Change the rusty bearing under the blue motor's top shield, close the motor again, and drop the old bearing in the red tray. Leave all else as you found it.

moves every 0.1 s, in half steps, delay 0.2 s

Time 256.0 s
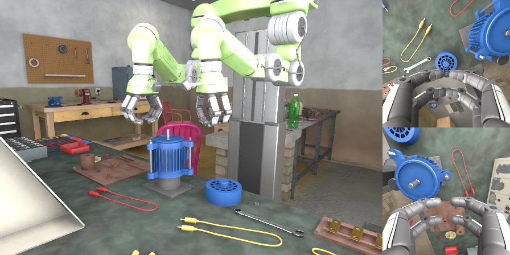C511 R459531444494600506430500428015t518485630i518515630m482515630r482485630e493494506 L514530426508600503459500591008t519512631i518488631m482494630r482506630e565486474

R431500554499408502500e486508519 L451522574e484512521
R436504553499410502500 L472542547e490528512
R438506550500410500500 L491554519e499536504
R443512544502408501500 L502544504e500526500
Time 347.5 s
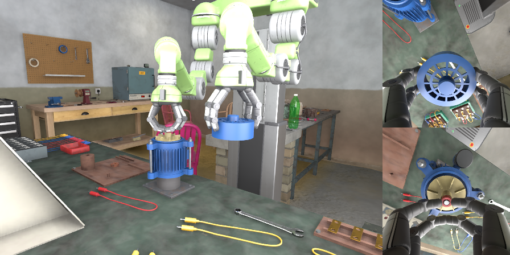C511 R480539442498600491598500481014t518486627i518516628m482505630r482495630e501506515 L527526409500600499594500533094t519556648i518446647m482445647r482557646e569487468

Li505562483m505562484r505435483
R502530504t500507498i500487496m500489494r500511494 Li505562483m505562484r505435483
R502522504t500501500i500499500m500499500r500501500 Li505562483m505562484r505435483
R502514504t500499500i500500501m500501500r500499500 Li505562483m505562484r505435483
R502506504t500498501i500501501m500501500 Li505562483m505561484r505435483
R502498504t500497501i500502501m500501499r500499499 Li505562483m505561484r505436483
R500492506t500497501i500503500m500502499r500498499 Li505562483m505561484r505436483
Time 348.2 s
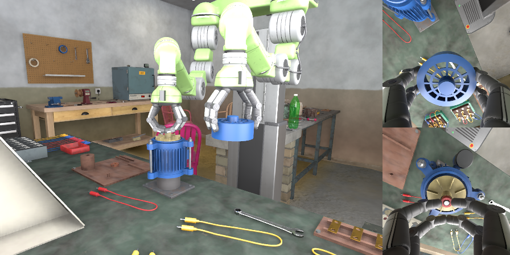C511 R480540442499600492598500482015t518486626i518516627m482507631r482493631e502506515 L526526408500600500594500533094t519556648i518446647m482445647r482557646e569487468

R502492507t500492502i500508502m500510500r500490500 L502496507500500500500i505562484m505561485r505435484
Rt500494502m500513500r500487500 Li505562484m505561485r505435484
Rt500497502i500505502 Li505562484m505561485r505435484
Ri500500501 Li505562483m505562484r505435483
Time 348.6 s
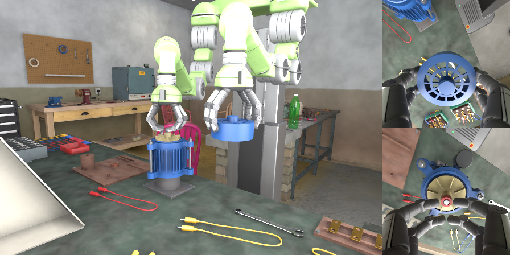C511 R480539443499600492598500482025t518480628i518521629m482511630r482488630e502506516 L526526408500600500594500533094t519556648i518446647m482445647r482557646e569487468

Rt500501501i500497500 L500500500i505563483m505562484r505435483
Ri500497501 Li505563483m505562484r505435483
Li505562483m505562484r505435483
Li505562483m505562484r505436483
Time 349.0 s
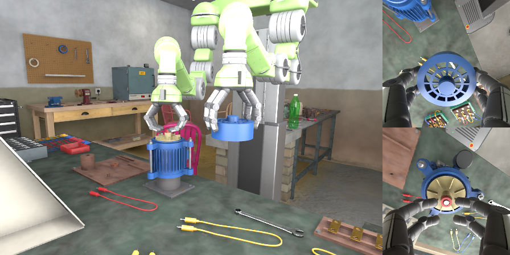C511 R480539443499600492598500482028t518478630i518522630m482520630r482480630e502506516 L526526408500600500594500533094t519556648i518446647m482445647r482557646e569486468

R500494503m500501500 Li505562483m505562484r505436483
R500486503 L498496506i505562483m505562484r505435483
R500474503 L494492510i505562483m505561484r505435483
R494462510500502500500 L480488520i505562484m505561485r505436484
R478452526500506500500 L461488535i505562484m505561485r505436484
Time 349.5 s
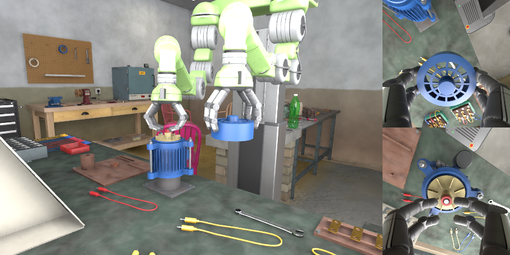C511 R480538443498600492598500482027t518479630i518521631m482521630r482479630e502505516 L526526408500600500594500533094t519556648i518446647m482445647r482557646e569486468

R458458545501508498500 L444490552i505562483m505561484r505435483
R438478562503510500500 L433492561i505562483m505562484r505435483e474498515
R429494573503512500500 L427494566i505562483m505562484r505435483
R427500575503512500500e487498524 L424496566i505562483m505562484r505435483e465500512
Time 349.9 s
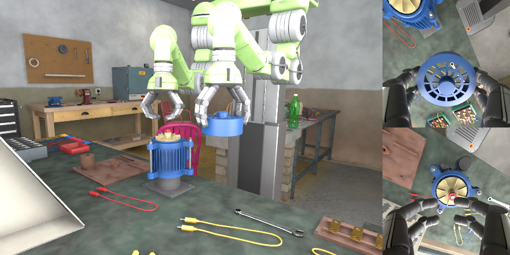C511 R475529447498600492598500478027t518479630i518521631m482521630r482479630e500500518 L519524415500600500594500533094t519556648i518446647m482445647r482557646e567484471

R426500573503512500500 L424498566i505562483m505562484r505436483
R427500572503512500500 L425498565502500501500i505562483m505561484r505436483
R429500573503512500500 L428500565i505562483m505561484r505435483
R429500573503512500500 L428500565i505562483m505561484r505435483
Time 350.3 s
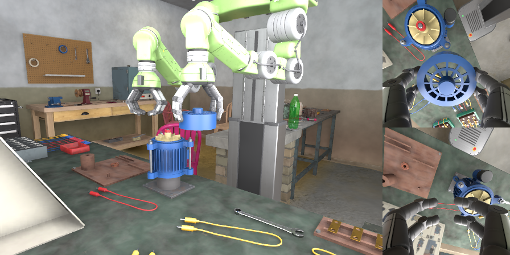C511 R459528463498600493595500469027t518479630i518521631m482521630r482479630e496498527 L502523429501600499594500533094t519556648i518446647m482445647r482557646e560484474

R431500570503510500500 L432504560i505562484m505561485r505436484
R439502564503510500500 L440514554i505562484m505561485r505436484
R453504552502508501500 L460520537i505562484m505561485r505435484
R468504533502506501500 L486516517i505562483m505562484r505435483
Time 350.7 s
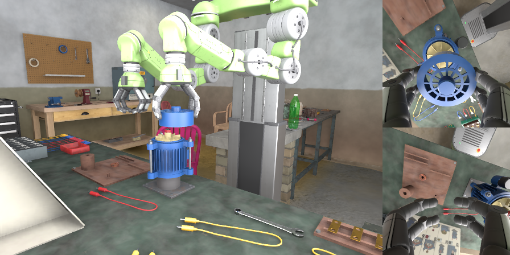C511 R443528478499600495592499461027t518479630i518521631m482521630r482479630e491497534 L486524442501600500594499533094t519556648i518446647m482445647r482557646e551481477

R486502517502504501500 L500508503i505563483m505562484r505435483
R499500504 Li505563483m505562484r505435483
Li505562483m505562484r505435483
Li505562483m505562484r505435483
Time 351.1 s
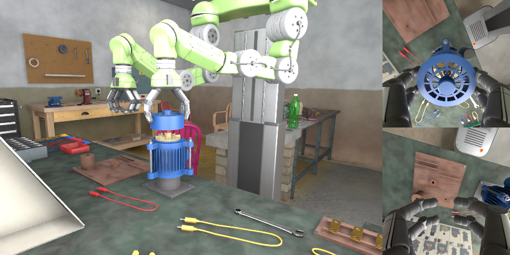C511 R435530486499600496590499457027t518479630i518521631m482521630r482479630e488497537 L480527447501600500594499533094t519556648i518446647m482445647r482557646e548483479

R502500501 Li505562483m505562484r505435483
Li505562483m505562484r505436483
Li505562483m505561484r505436483
Li505562483m505561484r505435483
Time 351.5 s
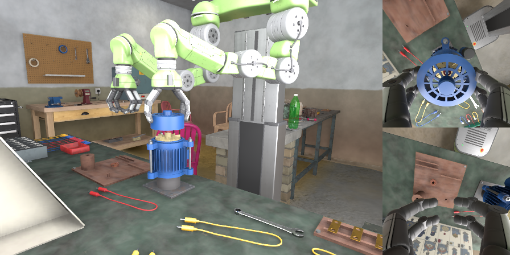C511 R435530486498600496590500457027t518479630i518521631m482521630r482479630e488498537 L480527447500600500594500533094t519556648i518446647m482445647r482557646e548483479

Li505562483m505561484r505435483
Li505562484m505561485r505436484
Li505562484m505561485r505436484
Li505562483m505561484r505435483
Li505562483m505562484r505435483
R504498501 L506498500i505562483m505562484r505435483
Li505562483m505562484r505435483
Li505562483m505561484r505436483
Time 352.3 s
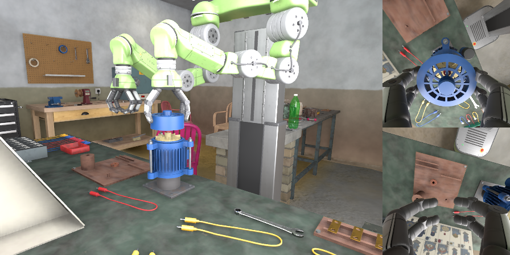C511 R435530486498600496590500457027t518479630i518521631m482521630r482479630e488498537 L480527447500600500594500533094t519556648i518446647m482445647r482557646e548483479

R503498500 Li505562483m505561484r505436483
R503498500 Li505562483m505561484r505435483
Rm500500501r500499501 Li505562484m505561485r505435484
Rt500494506i500506505m500506506r500493506 Li505562484m505561485r505436484
Rt500478515i500522514m500522515r500477515 Li505562484m505561485r505436484
Rt500464517i500541517m500541517r500459517 Li505562483m505561484r505435483
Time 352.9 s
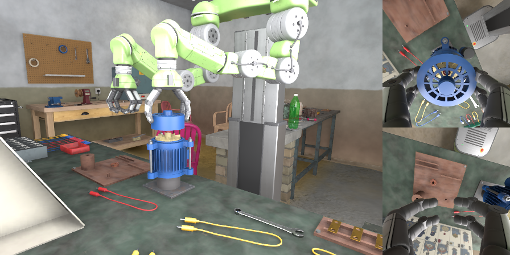C511 R435530486498600496590500457027t518479630i518521631m482521630r482479630e488498537 L481527447500600500594500533094t519556648i518446647m482445647r482557646e549483479

Rt501456510i500546510m500545510r500455510 Li505562483m505561484r505435483
Rm500532502 Li505562483m505561484r505435483
Rt500482498i500516498m500516498r500484498 Li505562484m505561485r505436484
Li505562484m505561485r505436484
